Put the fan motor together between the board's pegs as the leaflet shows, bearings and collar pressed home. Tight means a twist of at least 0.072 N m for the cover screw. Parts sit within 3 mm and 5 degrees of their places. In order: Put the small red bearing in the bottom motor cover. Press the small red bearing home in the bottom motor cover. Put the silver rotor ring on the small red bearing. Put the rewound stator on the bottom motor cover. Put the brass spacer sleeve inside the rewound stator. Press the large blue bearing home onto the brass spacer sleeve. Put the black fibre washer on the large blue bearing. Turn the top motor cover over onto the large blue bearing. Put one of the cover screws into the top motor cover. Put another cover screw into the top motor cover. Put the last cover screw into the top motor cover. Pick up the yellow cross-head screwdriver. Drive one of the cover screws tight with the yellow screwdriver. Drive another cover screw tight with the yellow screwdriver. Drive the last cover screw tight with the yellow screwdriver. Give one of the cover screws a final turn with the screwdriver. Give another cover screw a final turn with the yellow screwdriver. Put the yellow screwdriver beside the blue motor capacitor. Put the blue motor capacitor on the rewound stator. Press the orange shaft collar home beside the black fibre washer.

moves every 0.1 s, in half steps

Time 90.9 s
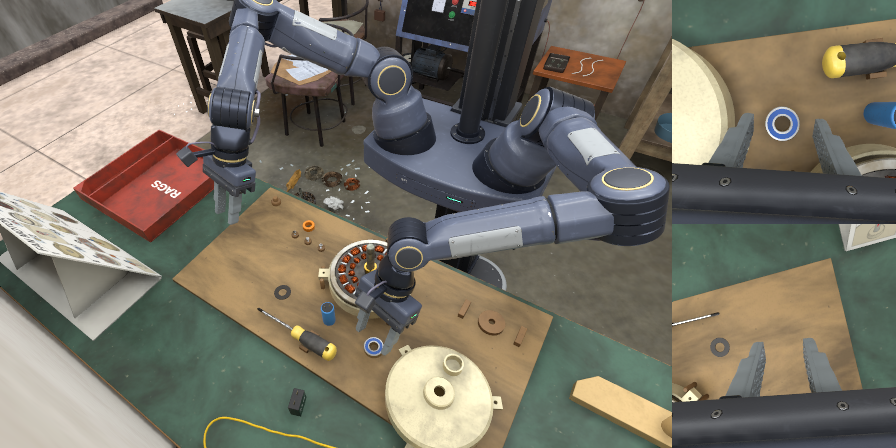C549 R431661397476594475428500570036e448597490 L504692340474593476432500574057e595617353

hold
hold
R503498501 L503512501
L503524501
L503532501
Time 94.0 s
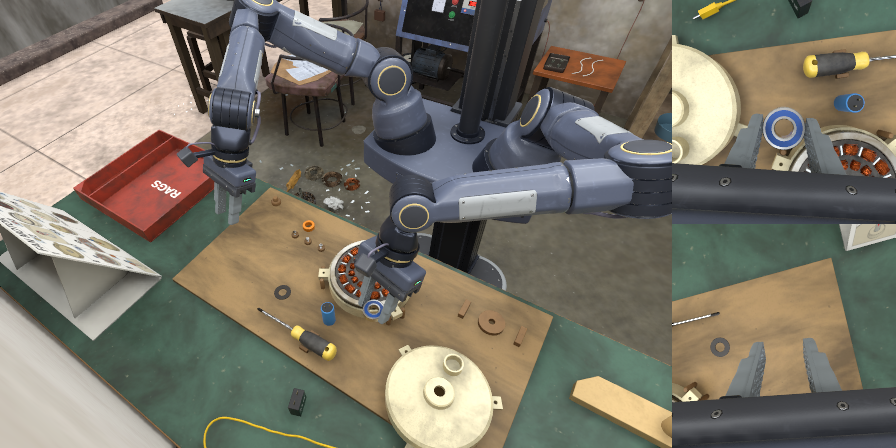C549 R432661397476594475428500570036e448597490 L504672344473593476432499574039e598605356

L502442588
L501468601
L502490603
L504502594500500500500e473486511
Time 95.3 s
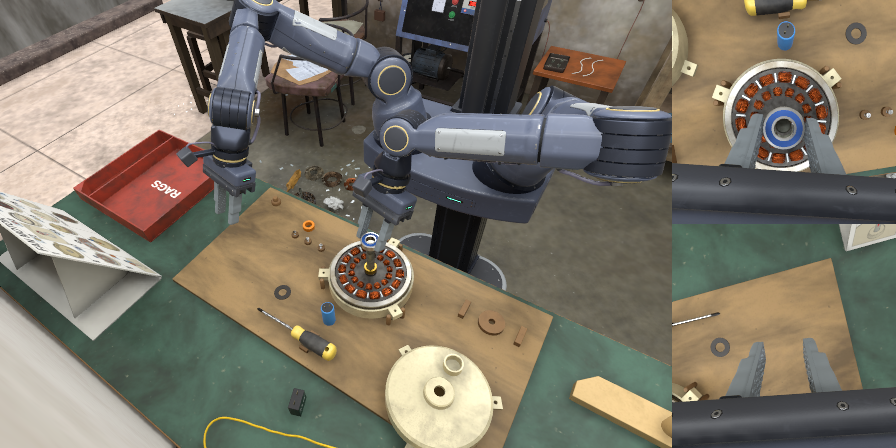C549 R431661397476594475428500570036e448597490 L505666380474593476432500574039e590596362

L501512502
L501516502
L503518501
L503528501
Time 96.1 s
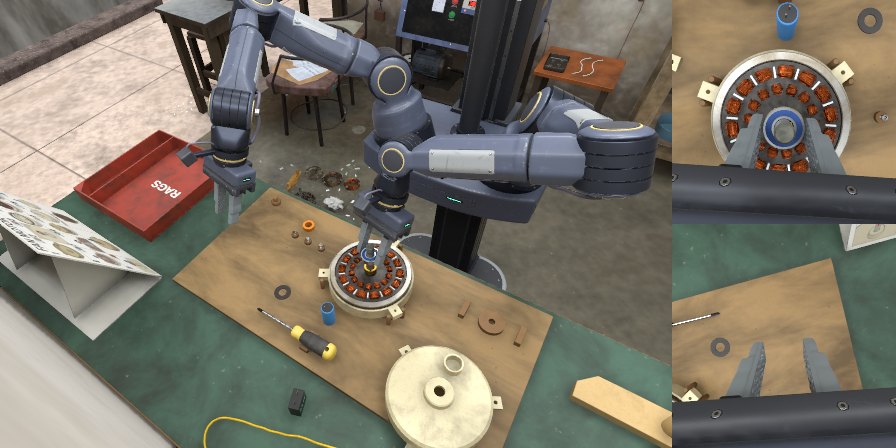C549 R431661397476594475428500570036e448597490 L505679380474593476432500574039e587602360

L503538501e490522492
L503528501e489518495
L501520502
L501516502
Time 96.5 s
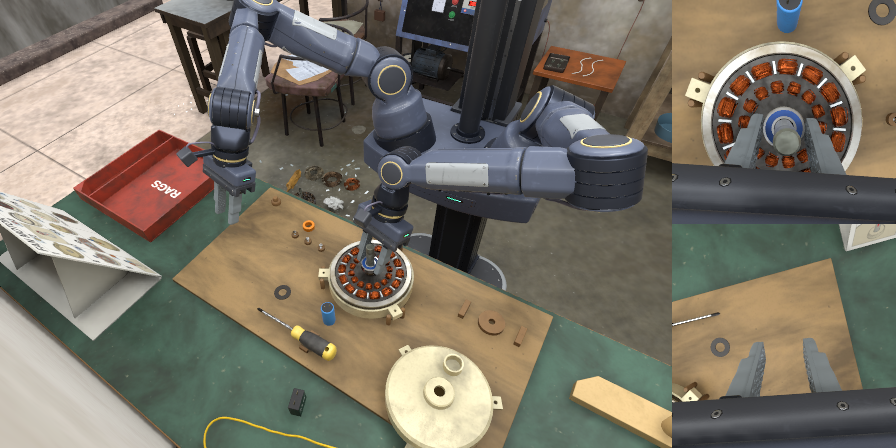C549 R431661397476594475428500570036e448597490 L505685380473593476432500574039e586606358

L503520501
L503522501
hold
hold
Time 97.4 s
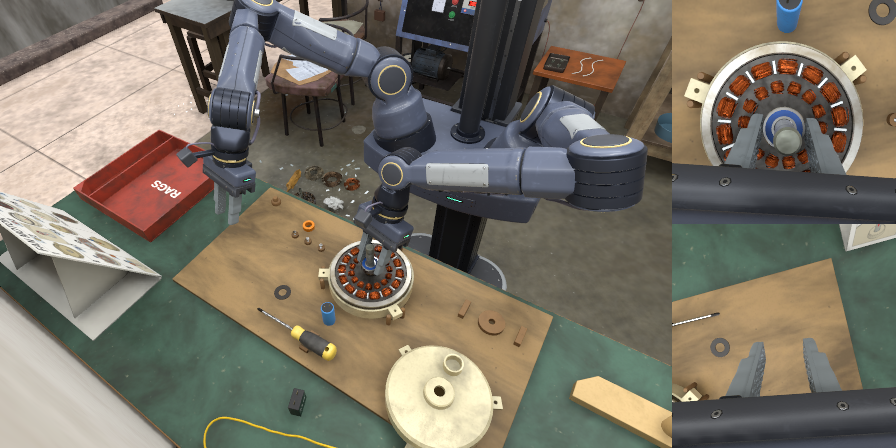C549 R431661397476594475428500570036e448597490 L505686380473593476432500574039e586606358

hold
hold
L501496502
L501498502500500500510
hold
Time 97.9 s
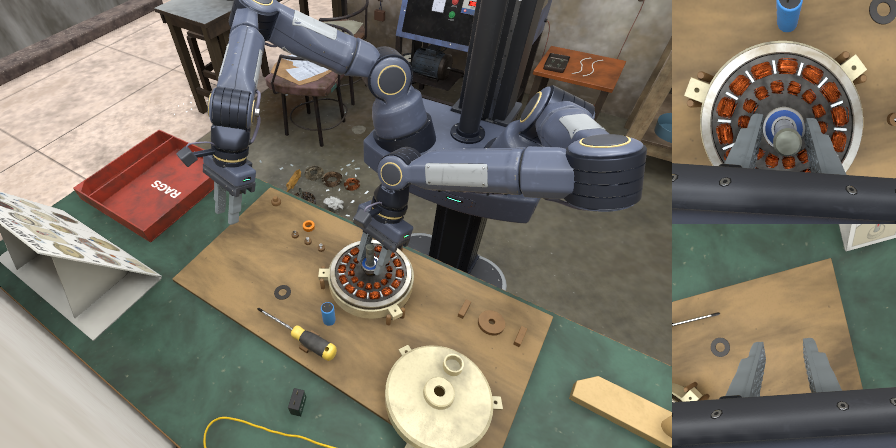C549 R431661397476594475428500570036e448597490 L505686380474593476432500574039e585605358

hold
L503500501
hold
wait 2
R520510486507496495518 L503476501
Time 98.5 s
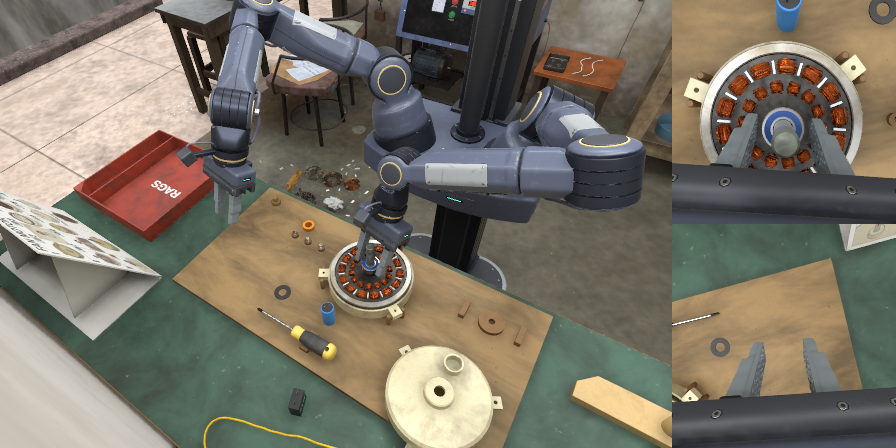C549 R431661397476594475428500570036e448597490 L505686380474593476432500574049e585605358

R540522470513490491500 L503448501
R558536453518484488500 L503420498e522464511
R568544444522480483500 L507406493500498500500e529462514
R576550438527478479500 L522410473500494500500e547462512
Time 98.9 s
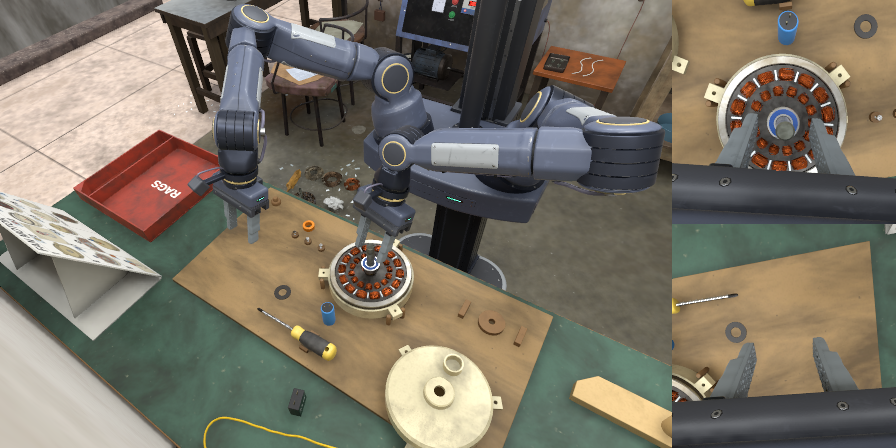C549 R442668388487598484421499562054e447603475 L505671379474593476432500573049e590598361

R573552440527476479500 L538428450500492500500e562468509
R566560448521480485500 L553456428500488500500e572482502
R554568456513488491500 L560480418500486500500e572494499
R531568474507494495500 L563496416500484500500e569500499
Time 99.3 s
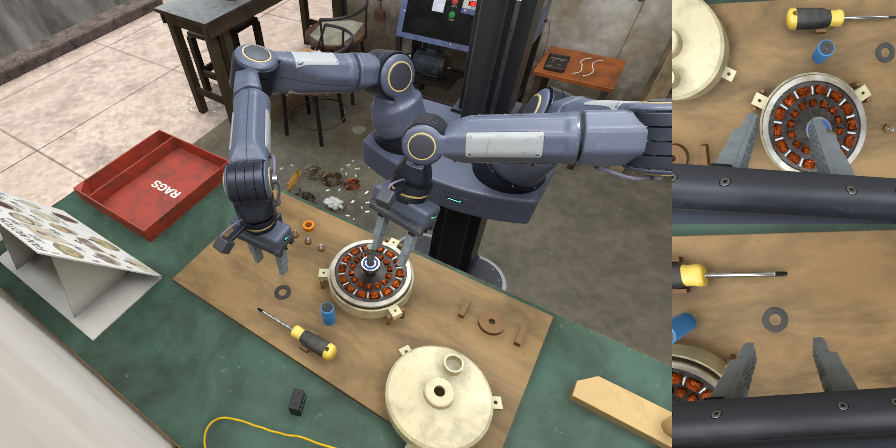C549 R455681377499600499414500551054e449614455 L515661365476593474426500568049e604594362

R510564493 L562498417500484500500e563502500
R501550502 L561500415500486500500e560504503
R501536502 L561500415500486500500e556508503
R501518502 L564500413500484500500
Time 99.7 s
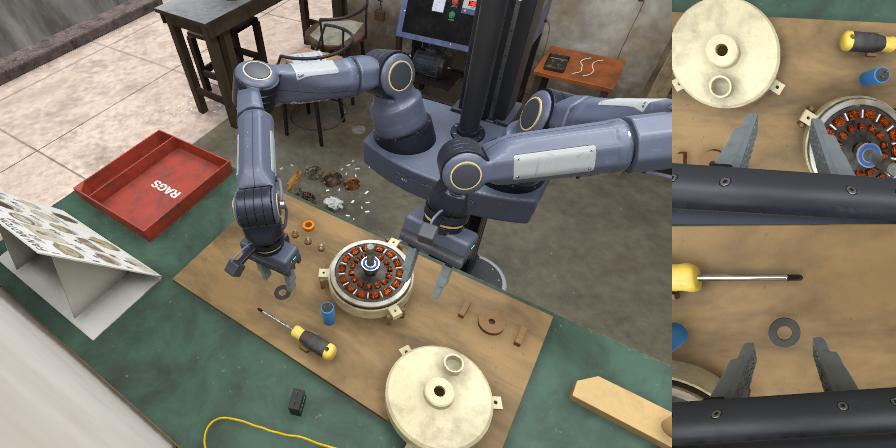C549 R456692375500600500413500550054e449620452 L527661347479594472420499559049e617594362

L564498413499484498500
L564498413499484498500
L561498415500486500500
L555500424500486500500e528516498
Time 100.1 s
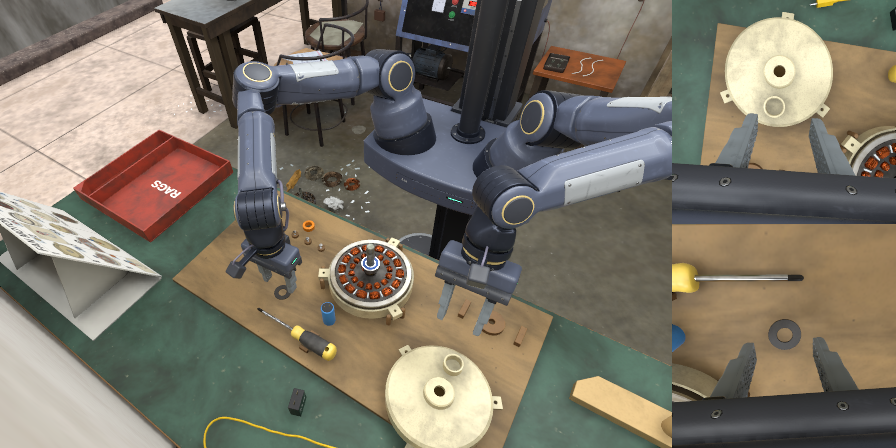C549 R456693375500600500413500550054e449621453 L540661329482594470414500550049e626595364

L547498434500488500500e519518496
L534498455500492500500
L524498471499494498500
L511498488
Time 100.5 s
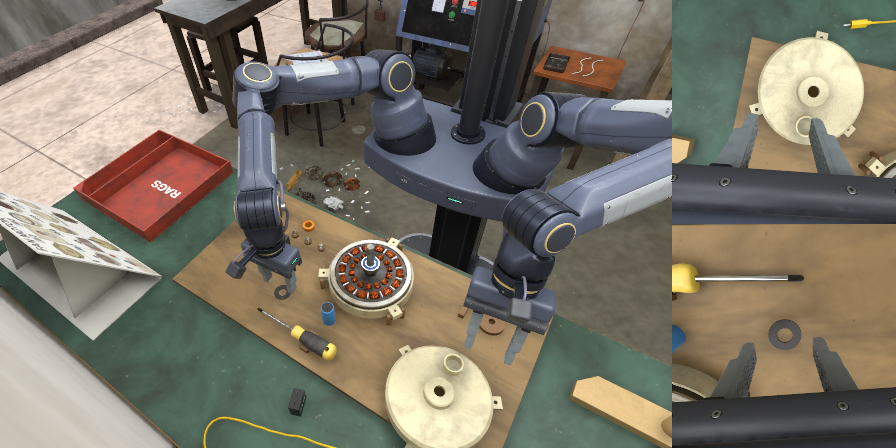C549 R456693375500600500413500550054e449621453 L548661318484594469410500544049e630597364

hold
hold
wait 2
R499500503
R498500504 L499498503
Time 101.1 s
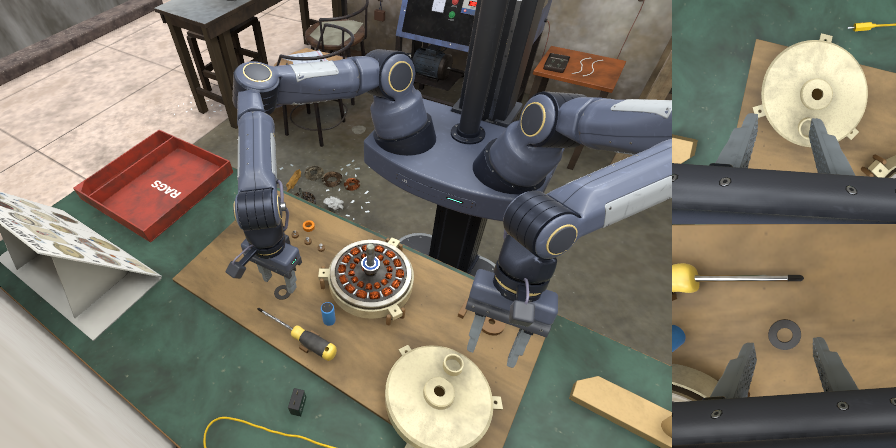C549 R456693376500600500413500550054e449621453 L548661318485594469410500544049e630597364

hold
hold
hold
R501512502
R501524502
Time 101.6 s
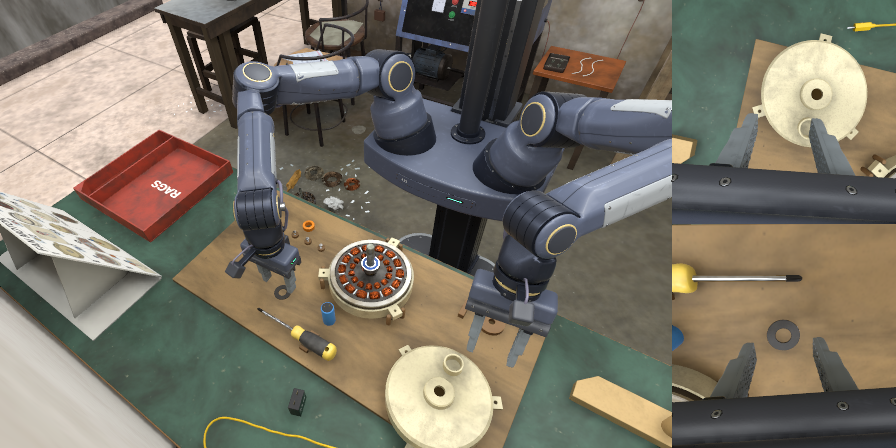C549 R456694376500600500413500550054e449621453 L548661318485594469410500544049e630597364

R501532502
R501530502
R501526502
R501520502
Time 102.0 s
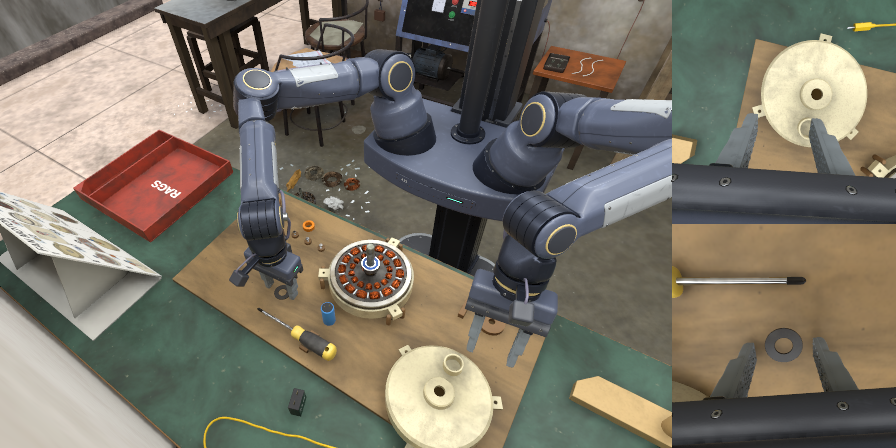C549 R456700376500600500413500550054e448624452 L548661318485594469410500544049e630597364

R501510502
hold
hold
R501498502500500500460
R501498502500500500460
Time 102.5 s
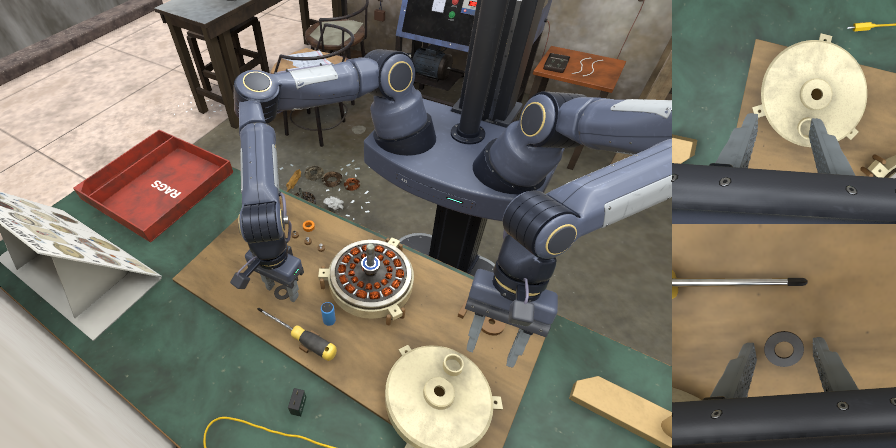C549 R456702376500600500413500550054e448625452 L548661318485594469410500544049e630597364

R501498502500500500460
hold
R501498502498500501461
hold
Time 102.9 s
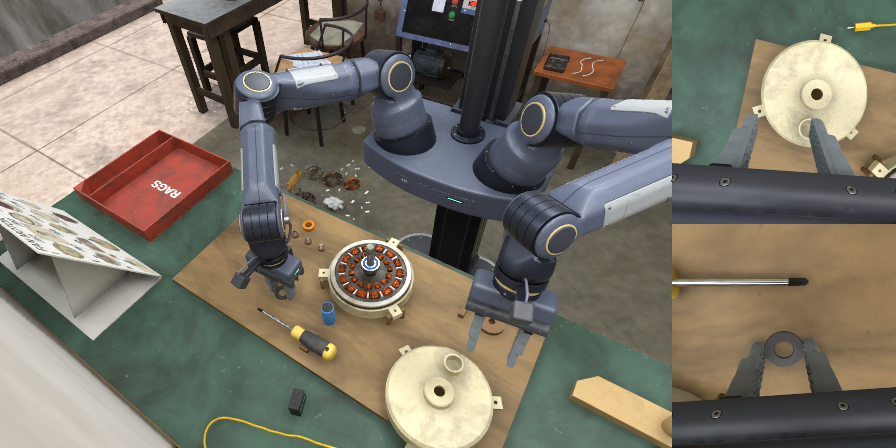C549 R456702376500600500413500550036e448625452 L548661318485594469410500544049e630597364

R499498503500500500500
hold
hold
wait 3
R501474502
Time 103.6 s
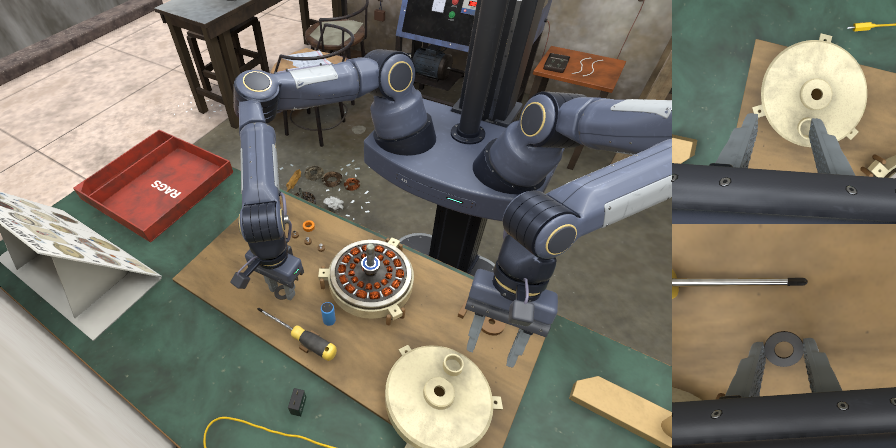C549 R456702376500600500413500550036e448625452 L548661318485594469410500544049e630597364

R501446502
R504416502e503468505
R507402503e506462505
R517396503e511454505
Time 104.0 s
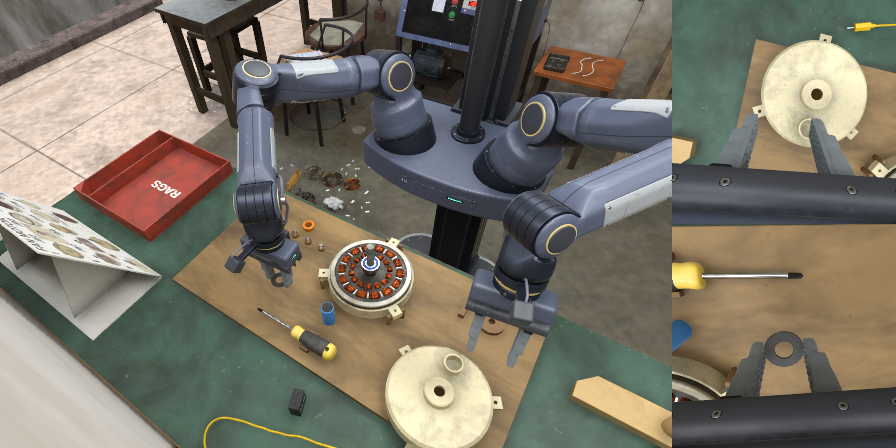C549 R457687376500600500413500550036e449618454 L548661318485594469410500544049e630597364

R529398504e516448502
R548406506
R566422508
R584444510
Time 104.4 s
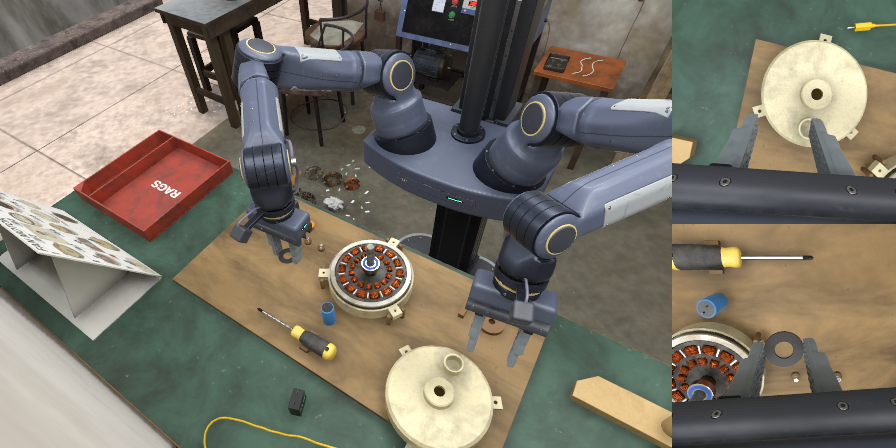C549 R466668376500600500413500550036e452607454 L548661318485594469410500544049e630597364

R597462511
R603482512
R606492513
R600502512
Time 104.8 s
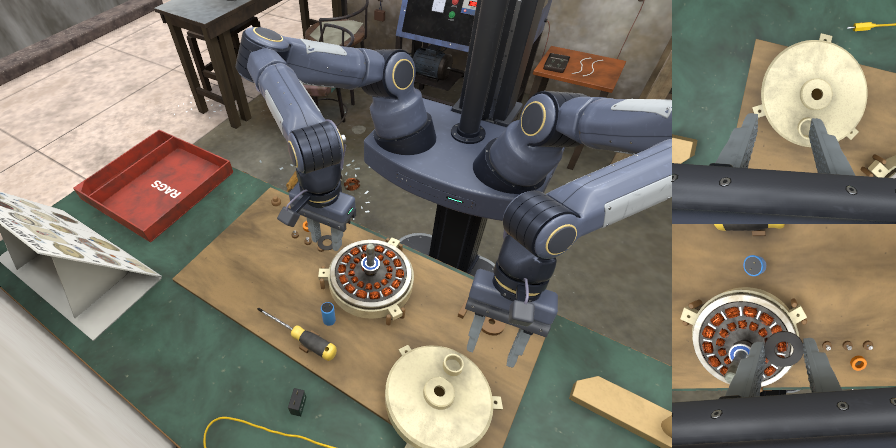C549 R487663378499600500413499550036e457602451 L548661318485594469410500544049e630597364

R588504508e520500472 L499498503
R573508508e515506473
R556510508
R536516507
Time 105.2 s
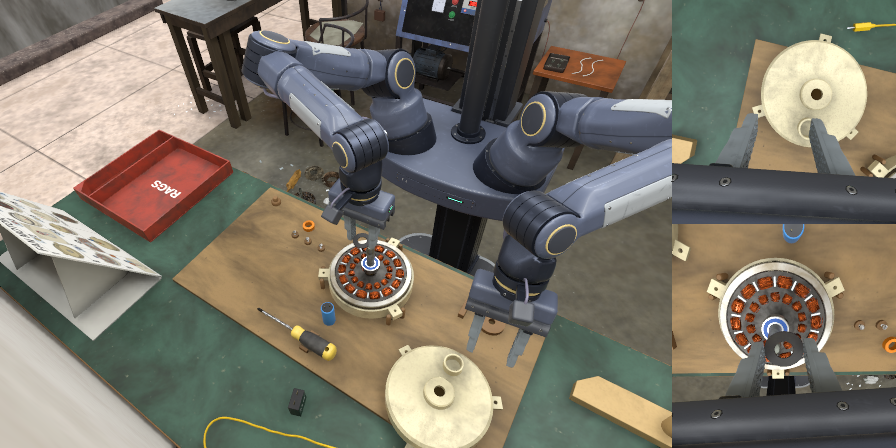C549 R501664380500600500413500550036e460601446 L548661318485594469410500544049e630597364

R521520505
R509512503
R504504502
hold
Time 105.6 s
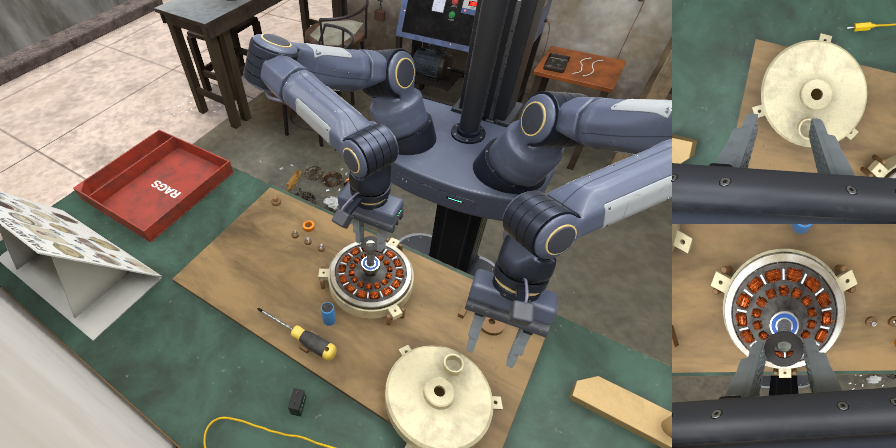C549 R506667380500600500413500550036e461602444 L548661318485594469410500544049e630597364

hold
R498506504
R499512506
R499516506
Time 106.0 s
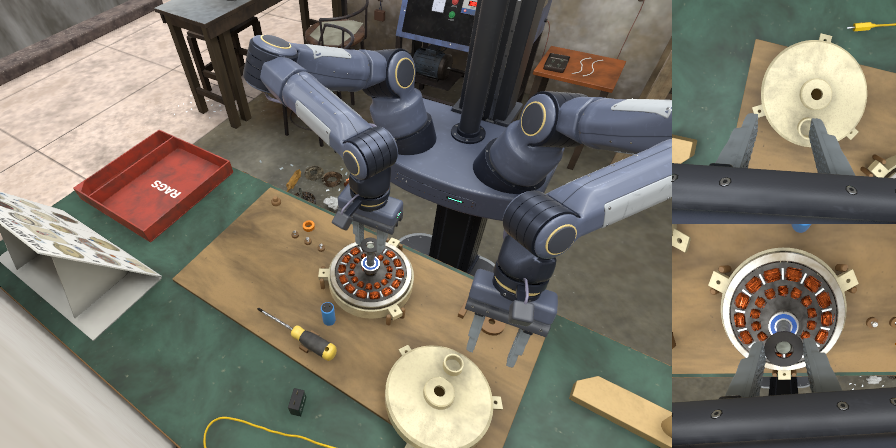C549 R505669380500600500413500550036e461603444 L548661318485594469410500544049e630597364

R499518503
R498528501
R499542503
R499548503
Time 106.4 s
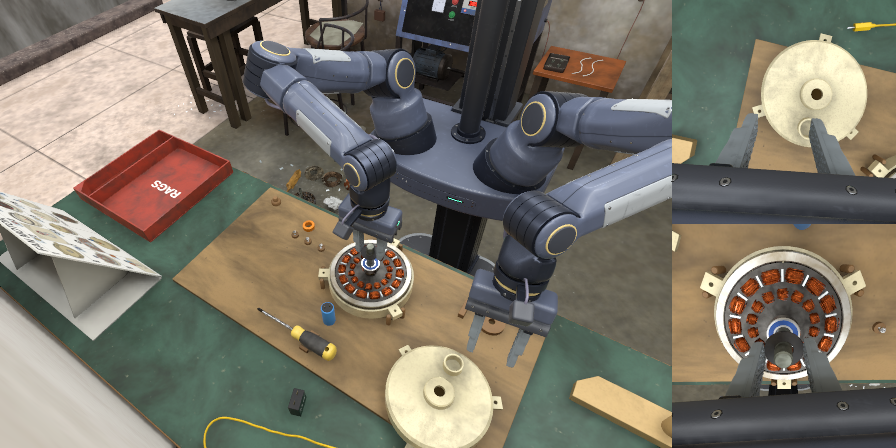C549 R505675380500600500413500550036e460605443 L548661318485594469410500544049e630597364

R499546503
R499536503
R499526503
R499512503
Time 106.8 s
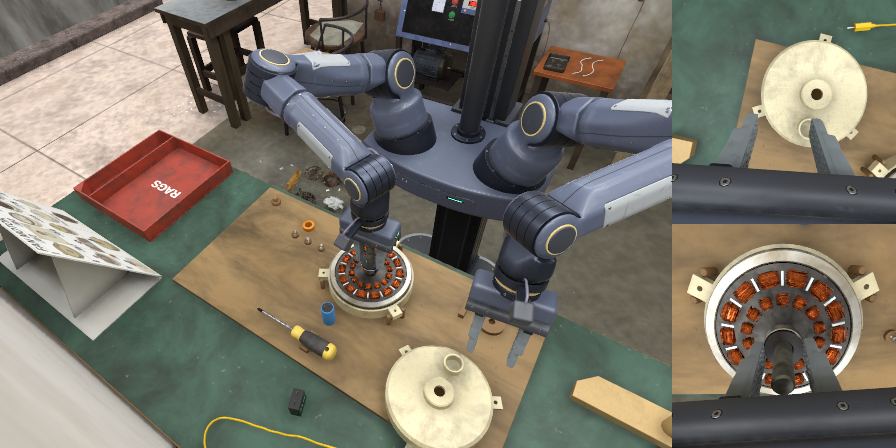C549 R505683380500600500413500550036e459609442 L548661318485594469410500544049e630597364

hold
hold
R499498503500500500510
hold
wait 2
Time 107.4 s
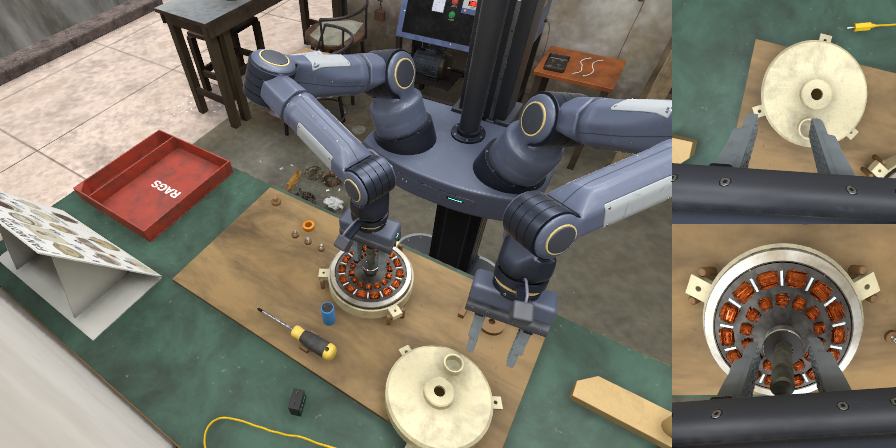C549 R505683380500600500413500550046e459609442 L548661318485594469410500544049e630597364

hold
hold
R501474502e499496503 L496502501501518497517
R499444503e501484509 L491504501498538494500
R493418507 L486508500498558489500
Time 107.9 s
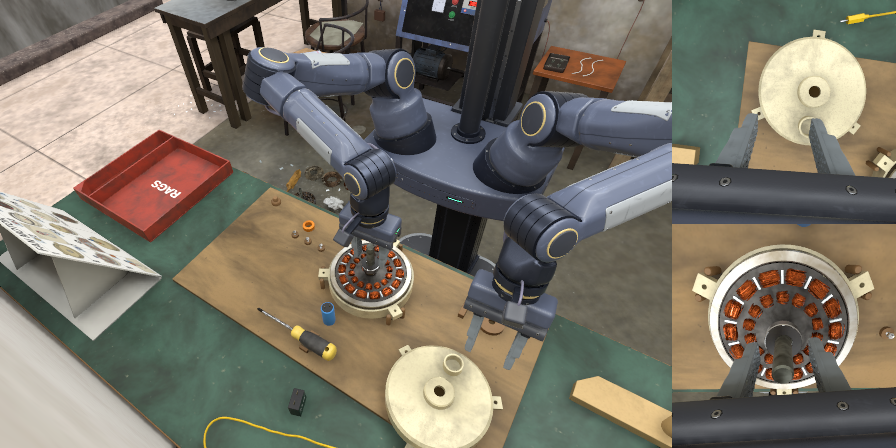C549 R505678380500600500413500550046e459607443 L547662318483594471417502555049e630599363

R484410516 L481508501497568488500
R459422533495506503500 L479510502498574487500
R433448551490512507500 L482508502498574487500e488538479
R416472565490514510500 L482510502497576485500e483540478
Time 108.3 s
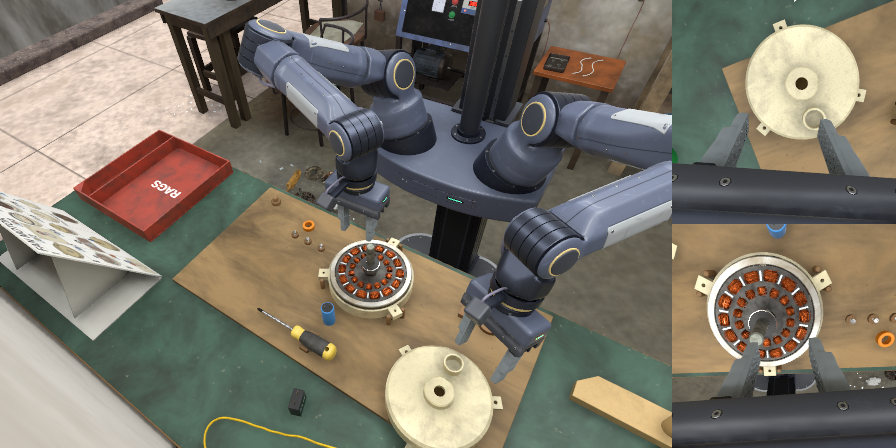C549 R497663386497600496415500553046e457598455 L543664317479596479455509589066e628605359

R414490566490514510500 L482510502495576486500
R414498566491514508500e475482602 L486510500497576488500
R414500569490514507500e482484604 L488508501498576487500
R412500567490514510500e492482605 L487508502498576487500
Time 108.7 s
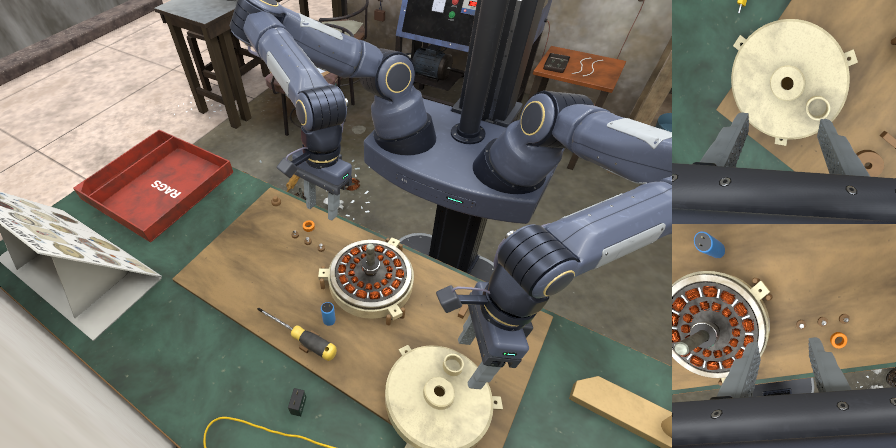C549 R479661400491599489421499562046e452593477 L540666317479597489509513599066e624612356

R411498568490514510500e502480603 L487508502497576485500
R412498567490514510500e510482600 L491508501495574486500
R414498566490512510500e516484595 L493508500495574486500
R424498559491512508500e519488581 L493508500498574487500
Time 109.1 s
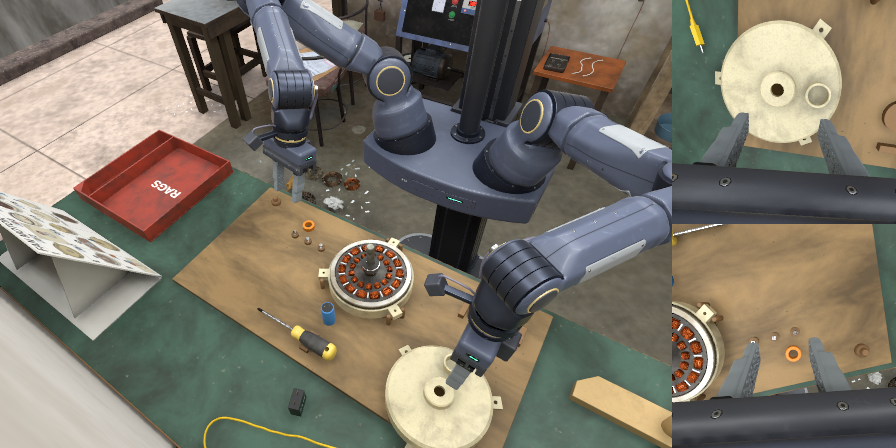C549 R460661414483597483428499569046e454588499 L538668317486599496560512579066e617616353

R434498552492510506500e519492567 L491508501498576487500
R449498539493508505500e514494549 L493508500497576485500
R468498527498506504500 L493508497495574486500
R485498513 L488514496497568488500
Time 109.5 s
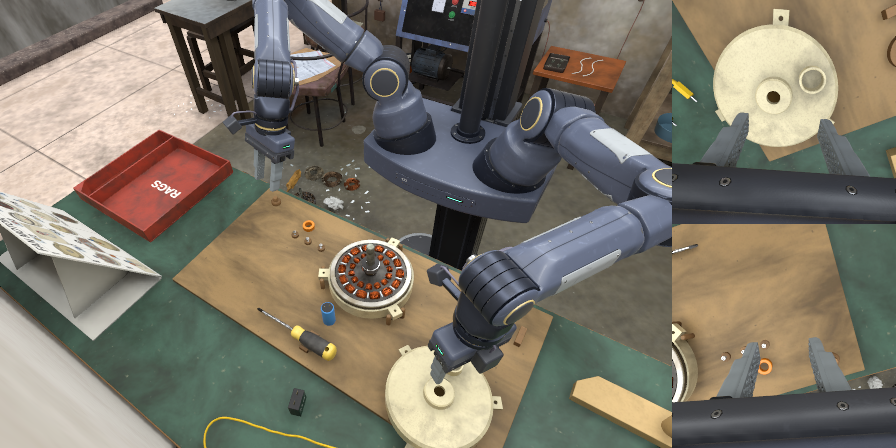C549 R450661421479596480432500573046e457587510 L536670317494600500590506542066e608618352

L481524494498556489500
L479540495500534493500
L483554497
L492554498
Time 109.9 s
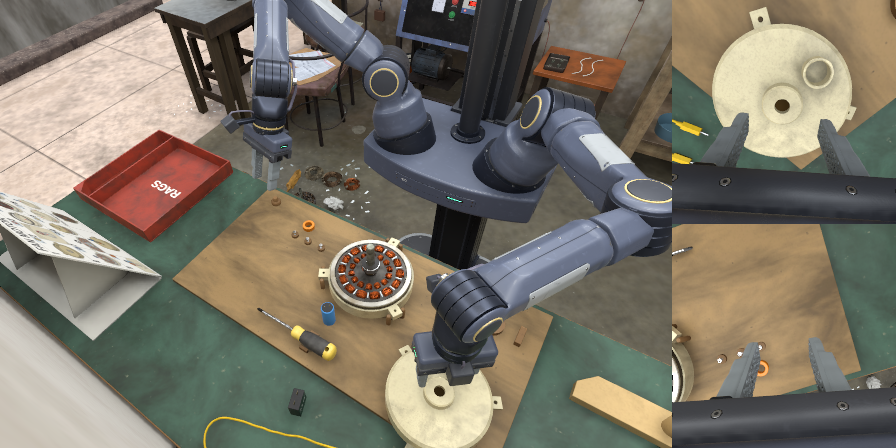C549 R448661422478595480432500574046e458587510 L531678315500600501600499509066e601622351

L500540500
L503522501
hold
hold
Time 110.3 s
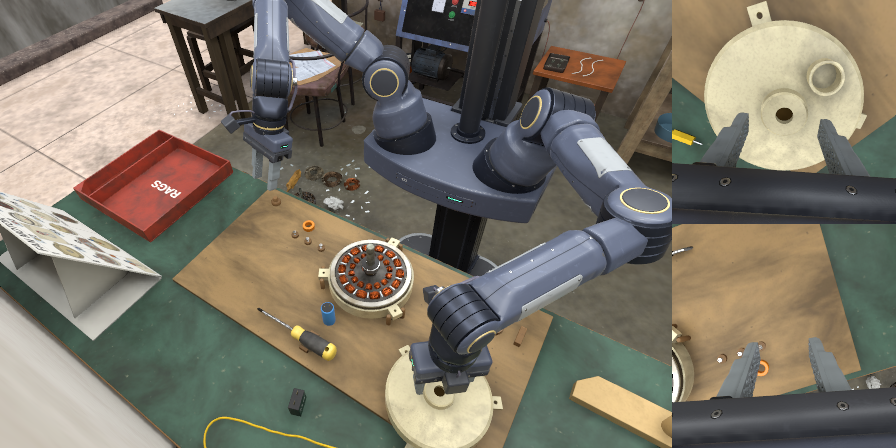C549 R449661422478596480432500574046e458586510 L531684315500600500600500510066e601625350

hold
hold
hold
L503498501
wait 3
L501510502498500501500
L501522502
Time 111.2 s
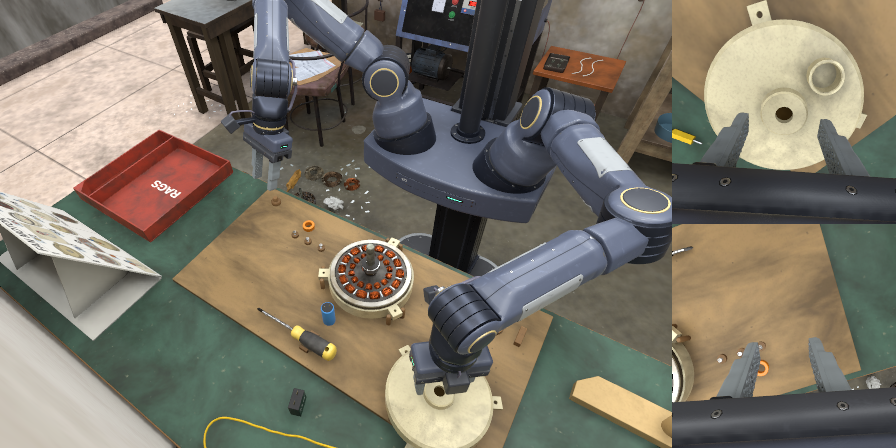C549 R449661422478596480432500574046e458587510 L531685315500600500599500510066e601625350

L501532502
L501532502
L503526501
L504520502
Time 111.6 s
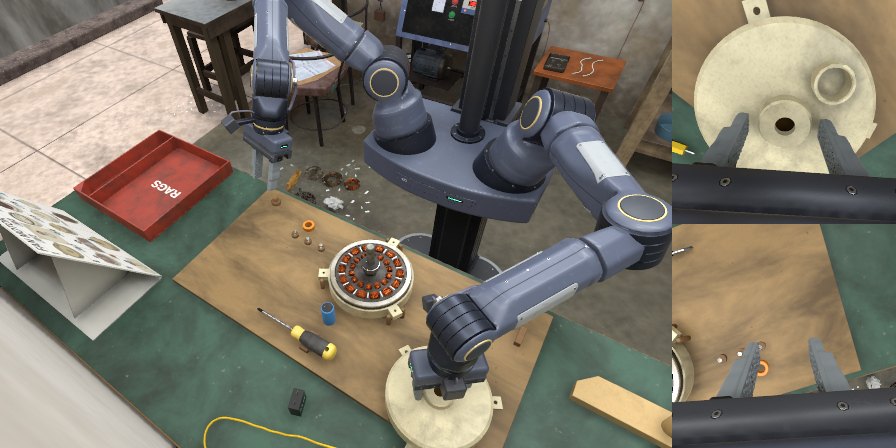C549 R449661422478596480432500574046e458587510 L531691315500600500599500510066e602628350

L502510503
hold
hold
L502498499500500500460
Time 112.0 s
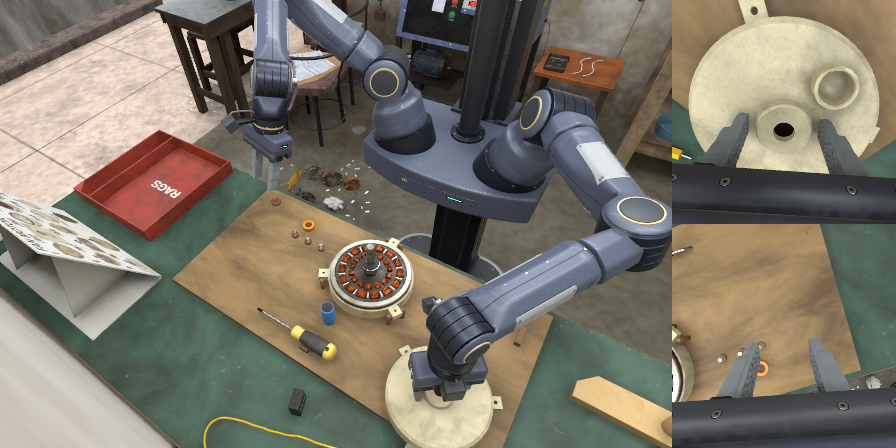C549 R449661422478596480432500574046e458587510 L531693315500600500600500510066e602629350

L502498499500500500460
L501498502500500500460
hold
L501498502498500501460
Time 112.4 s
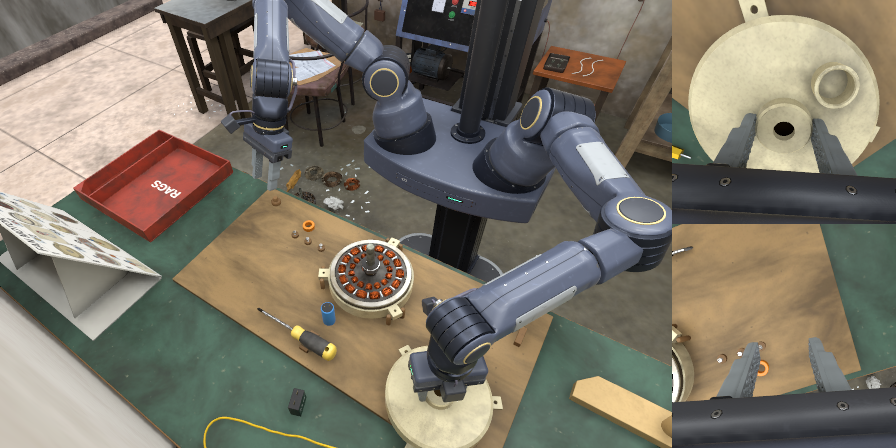C549 R449661422478596480432500574046e458587510 L532693315500600500600500510052e602629350

L501498502498500501490
L501498502500500500490
L501498502500500500490
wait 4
L501472502
L501442502e501478504
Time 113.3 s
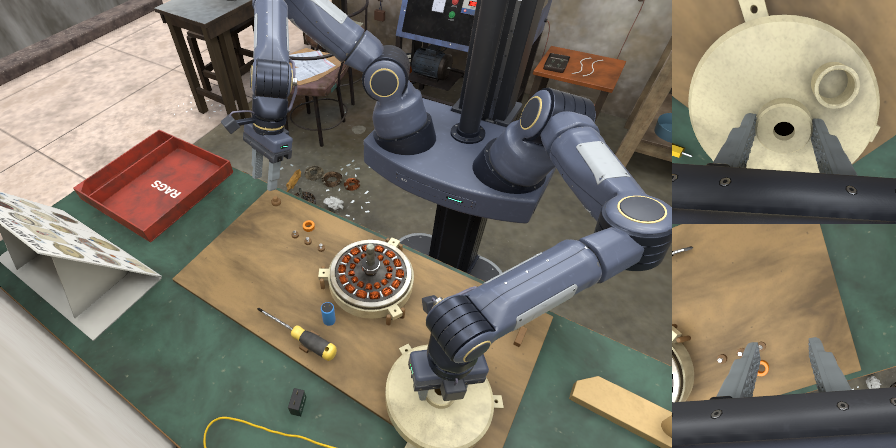C549 R449661422478596480432500574046e458587510 L531690315500600500600500510052e602628350

L499408503e497462507
L498390508e491454508
L494380516
L491388526500494500500
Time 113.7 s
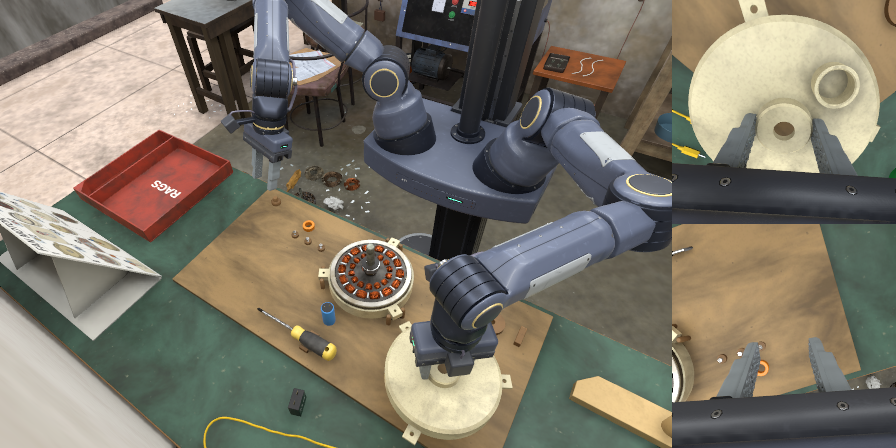C549 R449661422478596480432500574046e458587510 L531671316500600500600500510052e601619352

L489412534500468500500
L487436538500440500500
L484454545500422500500
L482468548500418500500
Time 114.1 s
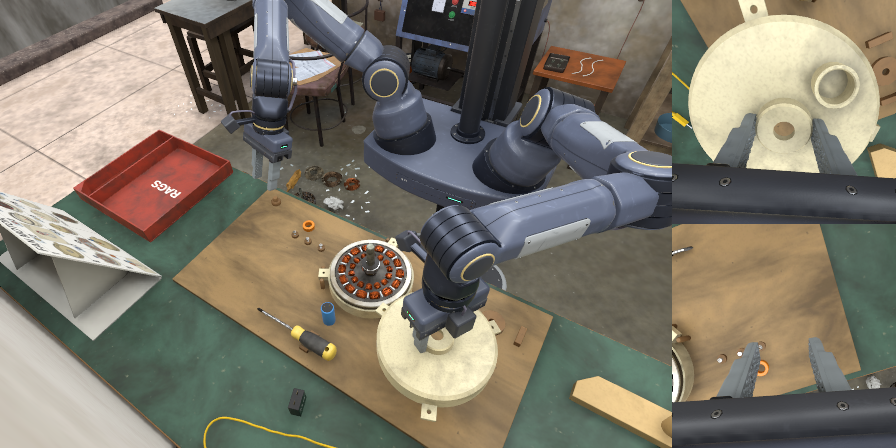C549 R449661422478596480432500574046e458587510 L527657325500600500585500553052e599611354

L479478555500416500500
L479486558500418500500
L478492561501416502500
L478494563499416503500e492486506
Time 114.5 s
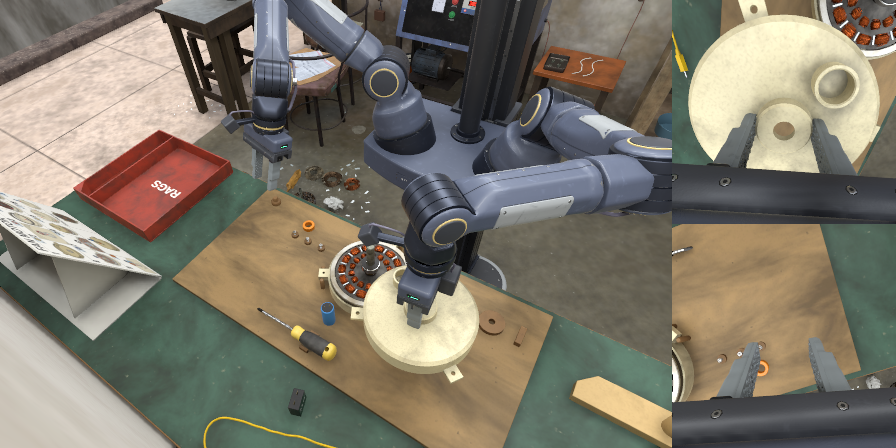C549 R449661422478596480432500574046e458587510 L523655335500600500546500589052e598606356

L478496563500416500500
L478496563500414500500
L476496565500412500500
L477494562500416500500
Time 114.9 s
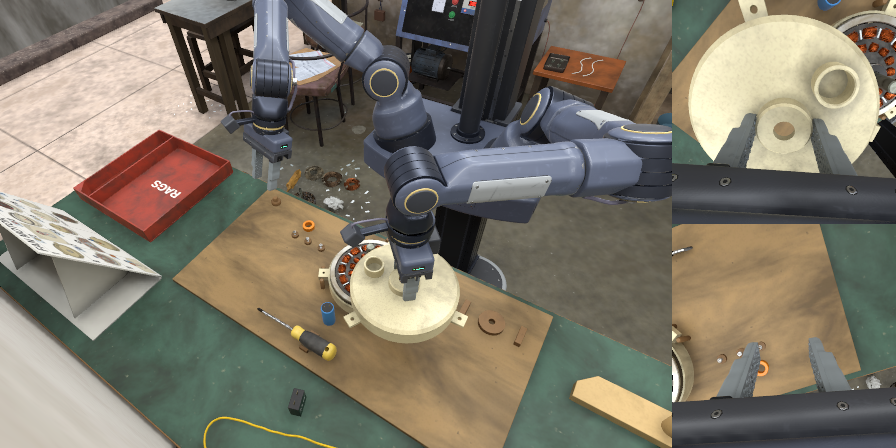C549 R448661422478596480432500574046e458587510 L518655348500600500486500599052e596601358

L478494563500414500500
L478494563500414500500
L478494563500416500500e477482516
L477496562501416502500
